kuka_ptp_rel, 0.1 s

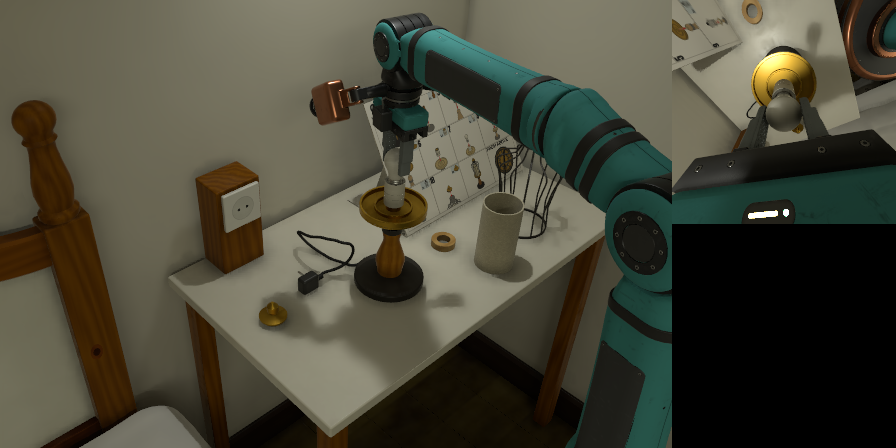R joints 14 -2 96 0 86 -89, 616 -142 276, 0 0 -100, -96 26 0, 43. Camera -117 668 938, 60 -54 -59, -67 -74 1

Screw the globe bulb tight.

PTP_REL {A1 -0.05, A2 0.05, A3 -0.04, A4 -0.12, A5 0.10, A6 11.71}
GRIP(33.3)
